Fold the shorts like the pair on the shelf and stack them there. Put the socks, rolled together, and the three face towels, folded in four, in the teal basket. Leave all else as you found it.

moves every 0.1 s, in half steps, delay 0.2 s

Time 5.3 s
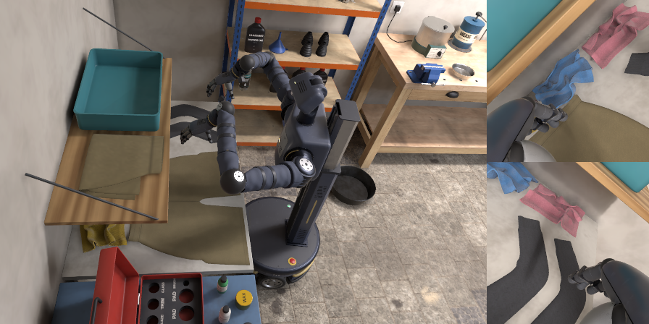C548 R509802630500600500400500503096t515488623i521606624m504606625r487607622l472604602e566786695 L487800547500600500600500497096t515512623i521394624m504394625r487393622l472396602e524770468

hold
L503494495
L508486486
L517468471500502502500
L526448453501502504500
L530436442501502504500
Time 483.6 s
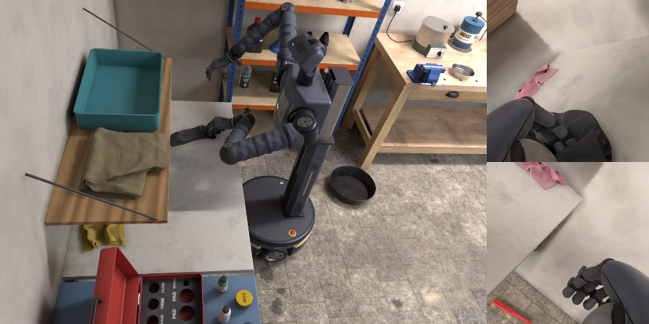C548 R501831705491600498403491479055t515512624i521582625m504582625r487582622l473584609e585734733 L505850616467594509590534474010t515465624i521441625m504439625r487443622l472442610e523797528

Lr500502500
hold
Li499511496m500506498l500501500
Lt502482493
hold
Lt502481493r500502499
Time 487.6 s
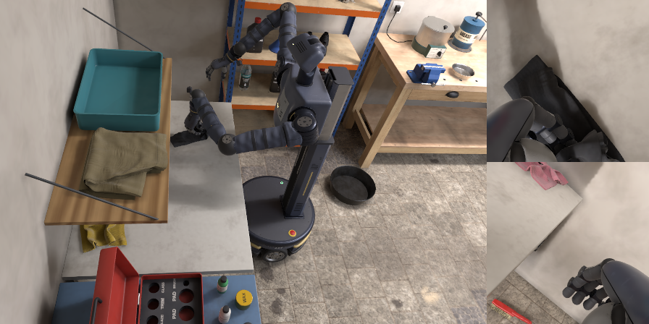C548 R501831705491600498403491479055t515512624i521582625m504582625r487582622l473584609e585734734 L484844613549583525574445537004t514461624i521442625m504442625r488446622l473445610e521796540

hold
hold
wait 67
L498500498498498502500
L495500497497498505500
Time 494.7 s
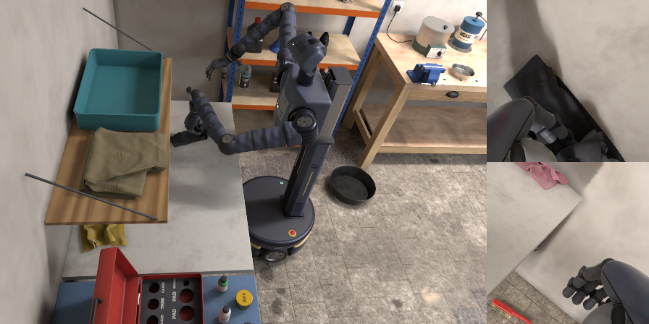C548 R501831705491600498403491479055t515512624i521582625m504582625r487582622l473584609e585734734 L484844613550583525574444537004t514461624i521442625m504442625r488446622l473445610e521796541

L493500495496498511500
L491502494495496515500
L493502493493496516500
L495502497493496516500
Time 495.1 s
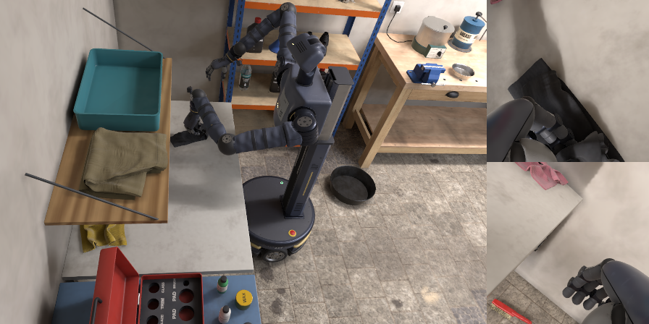C548 R501831705491600498403491479055t515512624i521582625m504582625r487582622l473584609e585734734 L483845612544587523577451540004t514461624i521442625m504442625r488446622l473445610e521796540

L498502498491496516500
L500502500491498516500
L502500502491498516500m500507497e496490503
L502502500493498516500i499513496
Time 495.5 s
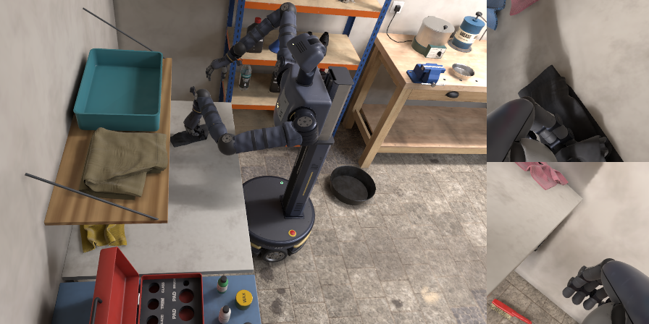C548 R501831705491600498403491479055t515512624i521582625m504582625r487582622l473584609e585734734 L482845611533593518581463545004t514461623i521442625m504442625r488446622l473445610e520795540

L500502500494498511500
L500502500495500507500
Lt504479491r500502500l500501500
hold
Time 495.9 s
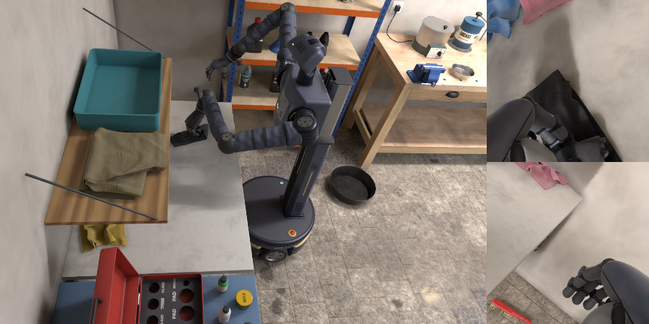C548 R501831705491600498403491479055t515512624i521582625m504582625r487582622l473584609e585734733 L481846611524596514583472547004t513461623i520442626m504442625r488446622l473445610e520794540

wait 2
L502500500t504482493i500511496m500505498r500499499l499498500
L504500501t502496498i500501498m500498499r499492500l499491500
L504500501t502511501i501491500m500490500r500487500l498485500
L504498501t501516501i500487500m500488500r500484500l500483500
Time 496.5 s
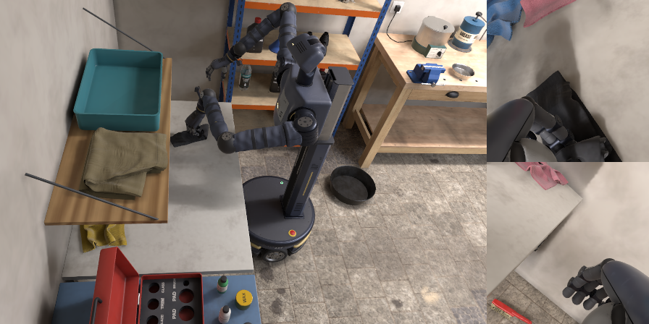C548 R501831705491600498403491479055t515512624i521582625m504582625r487582622l473584609e585734734 L482846611524596514584472547004t514461624i521442626m504441625r488446622l472445610e520794540

L504498501t501518501i500487500m501489500
L505498503t500510500i500493500m500495500r500493499
Lt500503500i500498500
L504498501
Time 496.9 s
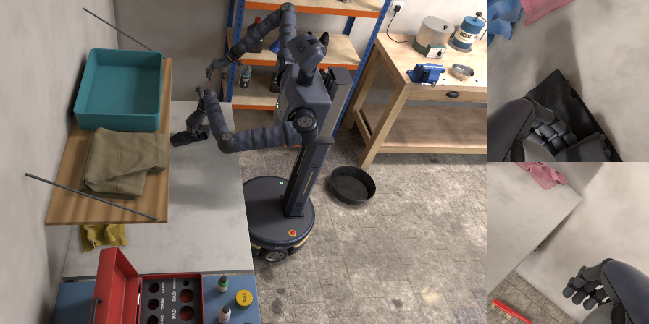C548 R501831705491600498403491479055t515512624i521582625m504582625r487582622l473584609e585734734 L482846611524596514584472547033t515477624i521429625m504429625r487430622l472428610e520794541

L504498501i500501500
L504498501
L505500503
hold
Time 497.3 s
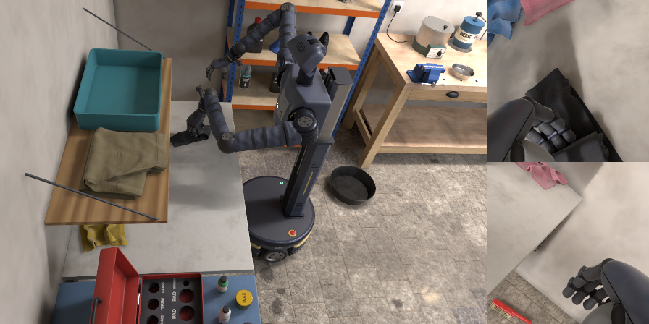C548 R501831705491600498403491479055t515512624i521582625m504582625r487582622l473584609e585734734 L483845612524596514584472547034t515478624i521428625m504428625r487428621l472427610e520794541

L502500500
hold
hold
hold
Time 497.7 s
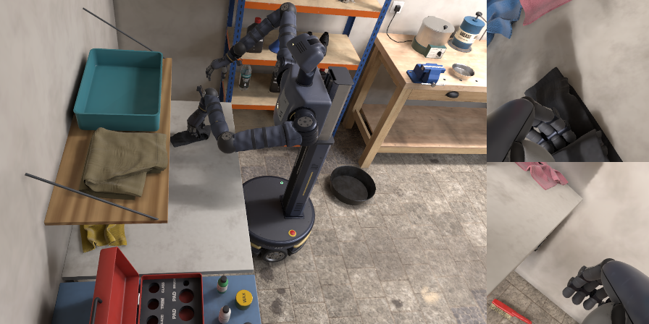C548 R501831705491600498403491479055t515512624i521582625m504582625r487582622l473584609e585734734 L484845612524596514584472547034t515478624i521429625m504428625r487428621l472427610e520794541

hold
L500494500
L500486500498498502500
L500476500495498507500
L498470500496500509500
L498468500494500509500
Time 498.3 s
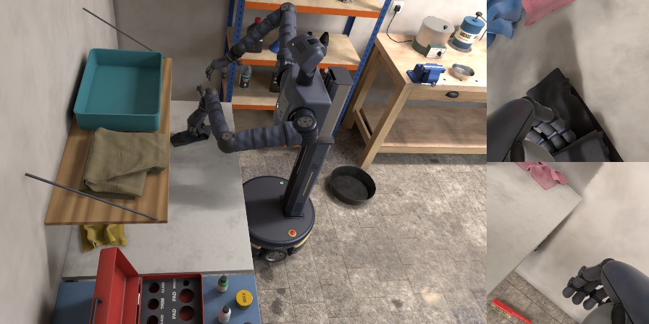C548 R501831705491600498403491479055t515512624i521582625m504582625r487582622l473584609e585734734 L484843612523597513584474548034t515478624i521429625m504428625r487428621l472427610e520793541

L500472500494500511500
L502478502494500513500
L504482501492502514500
L504486501492504514500
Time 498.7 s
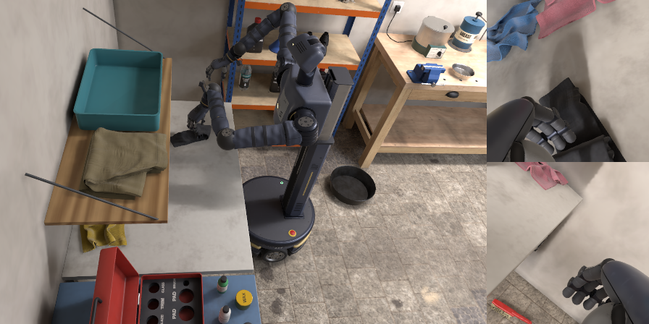C548 R501831705491600498403491479055t515512624i521582625m504582625r487582622l473584609e585734734 L483837612515599509585483549034t515478624i521429625m504428625r487428621l472427610e519789542

L507488503493504516500e497482505
L509488504491506518500
L509490504491510518500
L511492504491512520500
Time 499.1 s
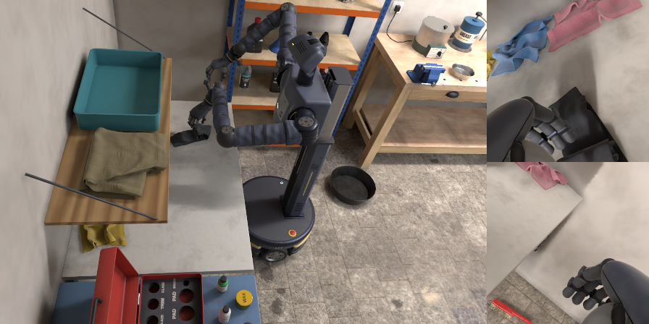C548 R501831705491600498403491479055t515512624i521582625m504582625r487582622l473584609e585734734 L484834612504600503588495548034t515478624i521429625m504428625r487428621l472427610e518786544

L513492506489512520500
L514494508490514522500
L514498508490514522500
L511500506493512518500
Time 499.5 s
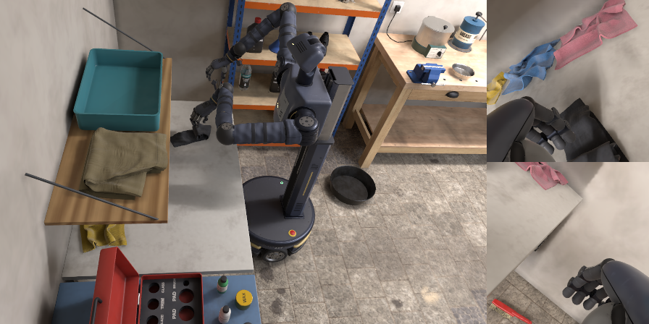C548 R501831705491600498403491479055t515512624i521582625m504582625r487582622l473584609e585734734 L486832613489599496591512540034t515478624i521429625m504428625r487428621l472427610e518784545

L509500504496508511500
hold
hold
hold
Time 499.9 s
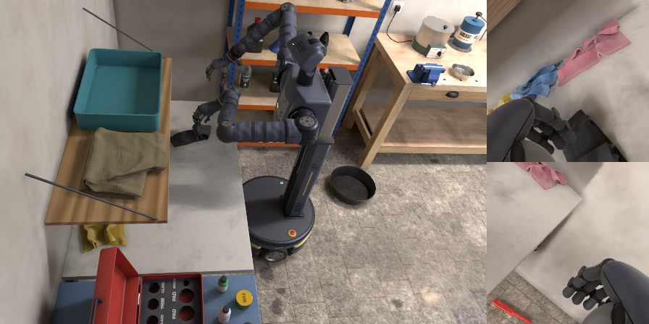C548 R501831705491600498403491479055t515512624i521582625m504582625r487582622l473584609e585734734 L488832615477597493592524532034t515478624i521429625m504428625r487428621l472427610e518783546

L497504496497500505500t500508500i500492500m500492500r500491500l501491500
L497508492496500511500t500511500i500489500m500489500r500489500l501489500
L494516487495500517500l500490499
L493522481492500524500e500504502
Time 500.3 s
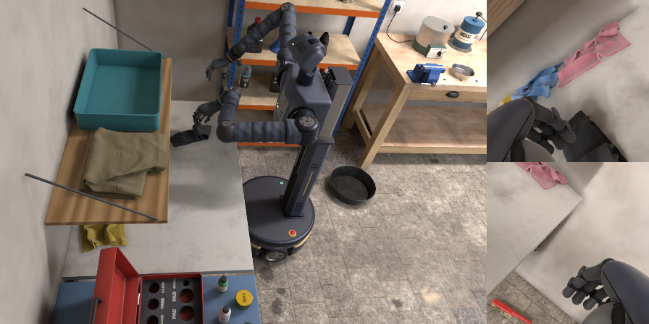C548 R501831705491600498403491479055t515512624i521582625m504582625r487582622l473584609e585734734 L487833614475596491591527531041t515481624i521425625m504425625r487424621l472422610e518783546

L491526481492502524500e500504502
L492526487493502519500e501508506
L494524491494500513500e503520506
L497522496496500509500e503522506
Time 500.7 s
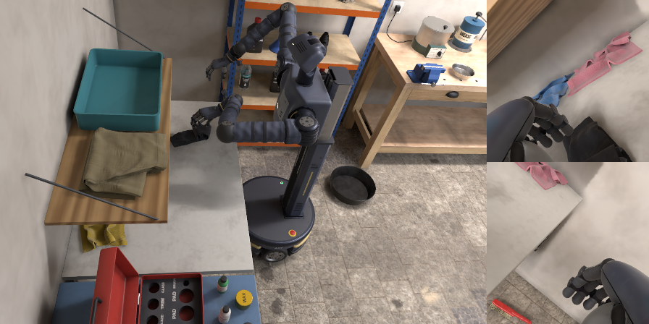C548 R501831705491600498403491479055t515512624i521582625m504582625r487582622l473584609e585734734 L485837610460591487586542529056t515489624i521418625m504417625r487418621l472415609e518785547

L498522498497500507500e505526503
L498522498499500506500e506530501
L498522498e506528501
L498522498500500502500e506526501
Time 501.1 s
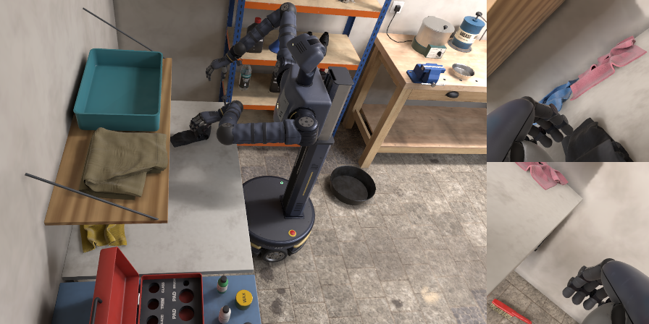C548 R501831705491600498403491479055t515512624i521582625m504582625r487582622l473584609e585734734 L484842610454587484583549527056t515489624i521418625m504417625r487417621l472415609e519790547

L500516498e508526497
L500510498e506520497
Le504514499
hold
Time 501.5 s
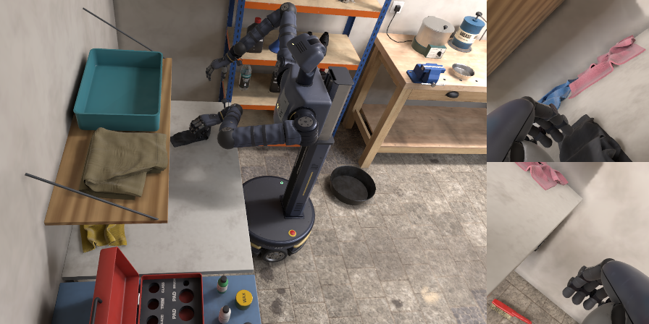C548 R501831705491600498403491479055t515512624i521582625m504582625r487582622l473584609e585734734 L484845609453587484582550527054t515487624i521418625m504417625r487417621l472415609e520795547

Lt501503500
L498506498
Lt501496500i500504500m500504500r500504500l500506500
L495508497t500488500i500512500m500512500r500512500l500514500
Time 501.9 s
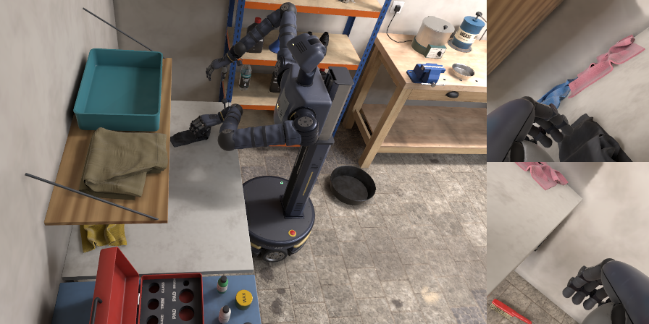C548 R501831705491600498403491479055t515512624i521582625m504582625r487582622l473584609e585734734 L484845610453587484582550528054t515487624i521418625m504417625r487417621l472415609e520796546

L493510497i500512500m500512500r500512500l500514500
L493508497t500490500i500512500m500512500r500512500l501512500
L493506497t500502500i500501500m500501500r500505500l501503500
L493504497t501497499i500503499m500501499r500505500l500503500
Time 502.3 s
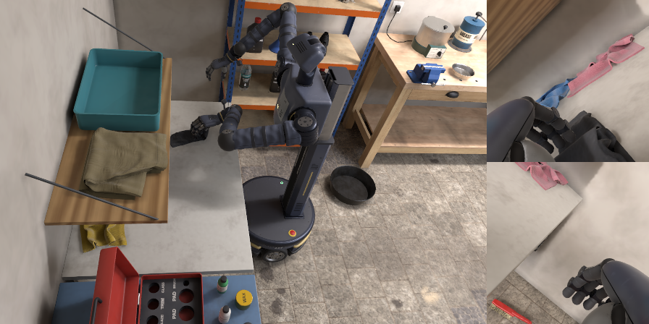C548 R501831705491600498403491479055t515512624i521582625m504582625r487582622l473584609e585734734 L483847609453587484582550527029t515474624i521430625m504430625r487430621l472430609e520796546

L495504497t501491498i500506499m500503499r500504500l500503500
L495506497t501488498i500508499
L493506497i500506499
L493504497t500494499i500504499m500503500r500503500l500502500
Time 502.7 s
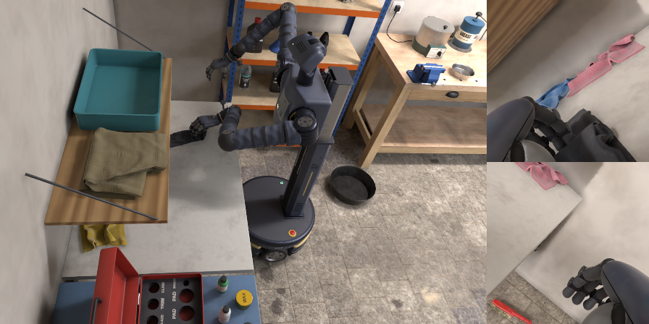C548 R501831705491600498403491479055t515512624i521582625m504582625r487582622l473584609e585734734 L482848609453587484582550527017t516466622i521436625m504433624r487435621l472434609e520796546

L495504497t500495499i500504499m500504500r500503500l500503500
L496504499r500503500
L494504499t500496499i500504499m500503499r500503500l500503500
L494504499t500498500i500503500r500503500
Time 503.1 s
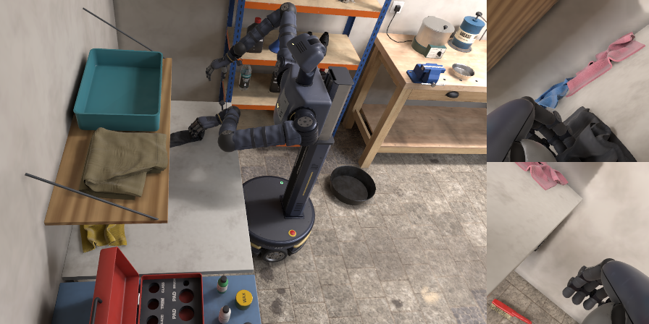C548 R501831705491600498403491479055t515512624i521582625m504582625r487582622l473584609e585734734 L481848608453587484582550527008t516461621i521439624m504437624r487438621l472437609e520797546

L495504497t500501501i500501500m500501500l500502500
Lt500503501r500502500
Lt500504501r500502500l500502500
Li500500501
